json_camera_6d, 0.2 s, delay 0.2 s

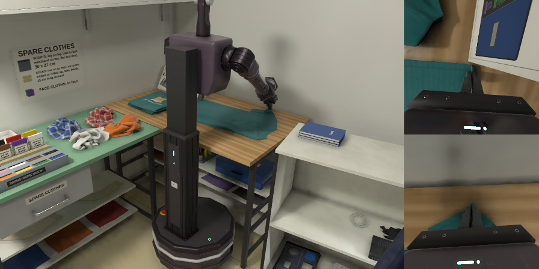R 468 -185 2318, 26 64 73, 81 27 -52, 4. L -6 -264 2494, -18 82 55, 58 -36 73, 3. Base. Camera 1661, 2 -90 -43
{"right": {"position": [0.468, -0.185, 2.318], "rotation": [0.528, -0.723, 0.445, 0.808, 0.267, -0.525], "gripper": 0.004}, "left": {"position": [-0.006, -0.264, 2.494], "rotation": [-0.795, -0.450, 0.408, 0.579, -0.360, 0.731], "gripper": 0.003}, "base": [0.000, 0.000, 0.000]}

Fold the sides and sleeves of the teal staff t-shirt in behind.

{"right": {"position": [0.449, -0.211, 2.277], "rotation": [0.528, -0.722, 0.446, 0.808, 0.267, -0.525], "gripper": 0.006}, "left": {"position": [-0.012, -0.272, 2.481], "rotation": [-0.802, -0.443, 0.400, 0.580, -0.418, 0.700], "gripper": 0.000}, "base": [0.000, 0.000, 0.000]}
